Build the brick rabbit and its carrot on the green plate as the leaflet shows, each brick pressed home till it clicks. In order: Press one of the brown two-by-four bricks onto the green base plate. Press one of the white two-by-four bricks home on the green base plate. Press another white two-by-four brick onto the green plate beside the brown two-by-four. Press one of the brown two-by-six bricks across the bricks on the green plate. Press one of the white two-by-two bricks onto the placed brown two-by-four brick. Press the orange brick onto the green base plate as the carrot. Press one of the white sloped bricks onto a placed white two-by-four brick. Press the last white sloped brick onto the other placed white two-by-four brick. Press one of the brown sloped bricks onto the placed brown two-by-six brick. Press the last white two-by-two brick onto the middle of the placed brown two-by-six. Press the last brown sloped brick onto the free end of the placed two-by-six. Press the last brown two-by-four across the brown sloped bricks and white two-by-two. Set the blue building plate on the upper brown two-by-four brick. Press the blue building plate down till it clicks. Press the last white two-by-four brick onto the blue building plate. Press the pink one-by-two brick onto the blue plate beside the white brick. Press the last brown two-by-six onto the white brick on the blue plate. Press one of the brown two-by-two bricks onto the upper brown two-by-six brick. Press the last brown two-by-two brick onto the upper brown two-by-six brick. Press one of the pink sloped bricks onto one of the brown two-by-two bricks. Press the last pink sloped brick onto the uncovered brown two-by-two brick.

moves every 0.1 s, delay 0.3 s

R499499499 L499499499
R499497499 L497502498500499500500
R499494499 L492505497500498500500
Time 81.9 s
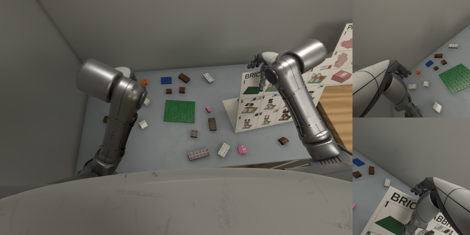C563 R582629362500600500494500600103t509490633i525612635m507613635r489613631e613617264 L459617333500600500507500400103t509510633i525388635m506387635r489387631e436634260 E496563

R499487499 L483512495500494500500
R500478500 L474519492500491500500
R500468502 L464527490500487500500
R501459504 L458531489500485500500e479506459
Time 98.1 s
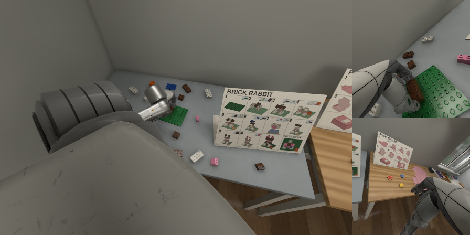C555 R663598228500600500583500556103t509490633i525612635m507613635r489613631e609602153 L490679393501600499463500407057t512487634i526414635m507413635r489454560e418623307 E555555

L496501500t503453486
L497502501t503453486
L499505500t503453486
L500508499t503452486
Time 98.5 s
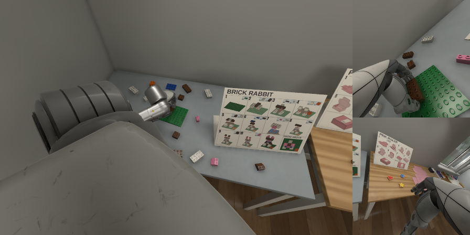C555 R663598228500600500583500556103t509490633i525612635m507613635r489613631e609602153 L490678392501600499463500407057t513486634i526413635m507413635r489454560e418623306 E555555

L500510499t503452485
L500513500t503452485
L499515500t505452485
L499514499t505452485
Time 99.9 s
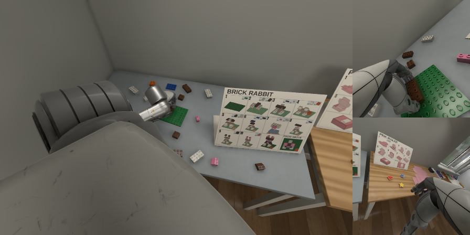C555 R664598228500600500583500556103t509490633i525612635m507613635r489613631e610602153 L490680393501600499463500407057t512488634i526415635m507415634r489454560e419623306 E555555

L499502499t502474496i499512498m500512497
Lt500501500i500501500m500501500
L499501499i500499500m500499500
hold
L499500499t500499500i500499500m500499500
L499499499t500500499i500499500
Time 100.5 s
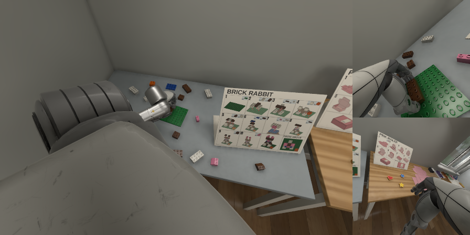C555 R663598228500600500583500556103t509490633i525612635m507613635r489613631e609602153 L490680393501600499463500407061t512490634i526413635m507413635r489454560e419623306 E555555

L499497499t499504499i500495500m500496500r500500501
L499494499t499506500i500491500m500491500r500502505
L499489500i500492500m500490500r500501506
L498483500t500501500i500496500m500495500r500501506
L495480503500498500500t500499500i499500500r500501506
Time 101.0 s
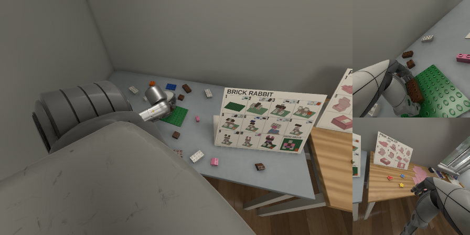C555 R663598228500600500583500556103t509490633i525612635m507613635r489613631e609602152 L490679392501600499463499407067t512493633i526409635m507410635r489454561e418623306 E555555

L489480507500494500500i500501500m500502500
L481485512500489500500t500499501m500502501
L474491517500485500500
L468496521500482500500r500500501
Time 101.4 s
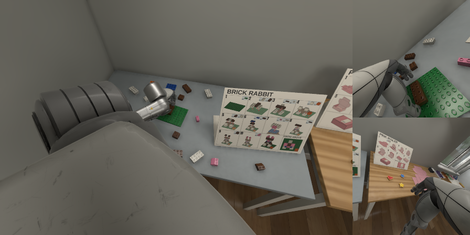C555 R663598228500600500583500556103t509490633i525612635m507613635r489613631e609602153 L488673393501600499465500406075t511495633i526404635m507403635r489456570e416621307 E555555

L465499523501481500500
L464500524501480501500e506503504
L463500524500480501500
L463499524500480501500
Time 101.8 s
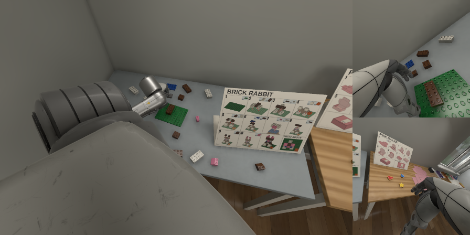C555 R663598228500600500583500556103t509490633i525612635m507613635r489613631e609602153 L479669400502600499482499402074t511494634i526404635m507404636r489456571e417622307 E555555

L463500524501480501500
L464500524501479501500
L464500524501479501500
L464499524501480501500
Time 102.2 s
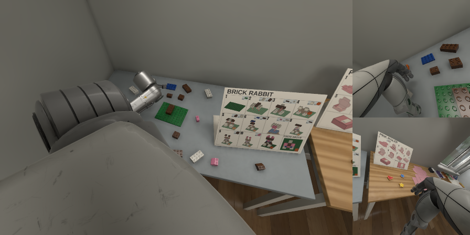C555 R663598228500600500583500556103t509490633i525612635m507613635r489613631e609602152 L463669411502600499514499401073t511494634i526404635m507404636r489456571e421623310 E555555

L463499524500480501500
L464500524500480501500e511496522
L465500523501480501500e511494524
L468502521501482502500
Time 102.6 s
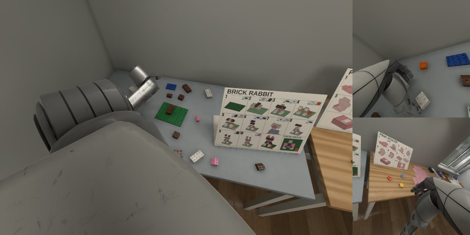C555 R663598228500600500583500556103t509490633i525612635m507613635r489613631e609602152 L448670420501600500541499409073t511494634i526404635m507404636r489456571e426623316 E555555

L474504517500485501500
L482506511500490501500
L490505506501495501500
L495503502501498501500
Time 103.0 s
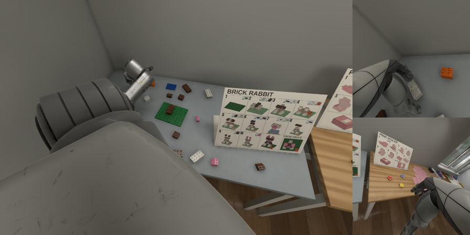C555 R663598228500600500583500556103t509490633i525612635m507613635r489613631e609602152 L436670429501600500562499421073t511494634i526404635m507404636r489456571e429622322 E555555

hold
hold
hold
hold
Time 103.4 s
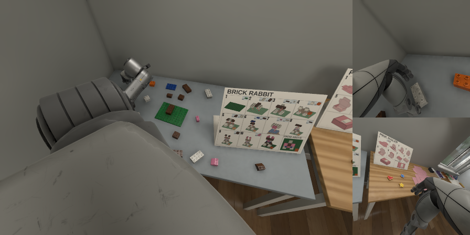C555 R663598228500600500583500556103t509490633i525612635m507613635r489613631e609602152 L431673432500600500569500428073t511494634i526404635m507404636r489456571e431621326 E555555

hold
L500499499
hold
L500499498
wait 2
L500499499
hold
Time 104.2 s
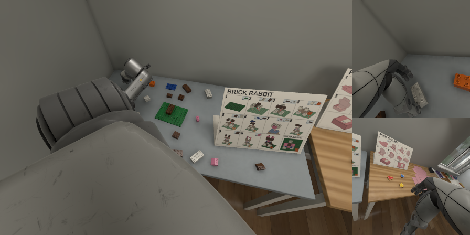C555 R663598228500600500583500556103t509490633i525612635m507613635r489613631e609602152 L431673432500600500569500428073t511494634i526404635m507404636r489456571e432621326 E555555

hold
L500502499
L500505499500499500500
L500509499
L500512499500499500500
L499512499
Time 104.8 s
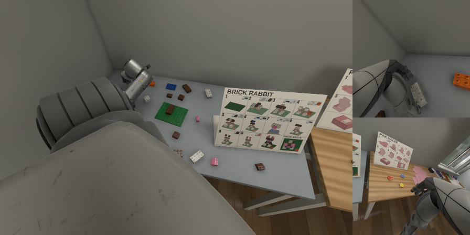C555 R663598228500600500583500556103t509490633i525612635m507613635r489613631e609602152 L431674432500600500570500428073t511494634i526404635m507404636r489456571e432621326 E555555

L500509499
L499506499
L500504499
L499502499
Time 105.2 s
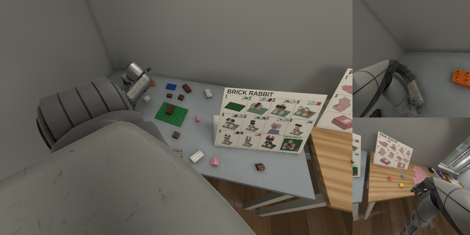C555 R663598228500600500583500556103t509490633i525612635m507613635r489613631e609602152 L431679432500600500570500429073t511494634i526404635m507404636r489456571e434622326 E555555

hold
hold
hold
Lt500498500i500505500m500503500
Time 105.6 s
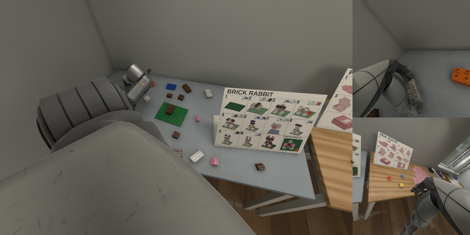C555 R663598228500600500583500556103t509490633i525612635m507613635r489613631e609602152 L431681432500600500570500429073t511494634i526404635m507404636r489456571e434622326 E555555

L500499499t501496500i500506500m500505500
Li500506500m500505500
Lt501496500i500506500m500505500
Lt501496500i500505500m500505500
Li500505500m500505500
Lt500501500i499500500m500502500
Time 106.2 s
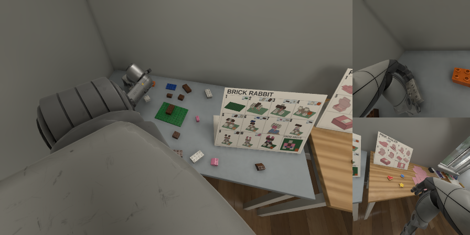C555 R663598228500600500583500556103t509490633i525612635m507613635r489613631e609602152 L431681432500600500570500429065t512491634i526410635m507409636r489456571e434622326 E555555

Lt501483498i499508499m500508498r500500498
Lt503464494i498516498m500515496r500500497
Lt505451487i498523496m499522493r500500497
Lt504453487r500500497
L500500499t505452486i498526495m499525493r500500497
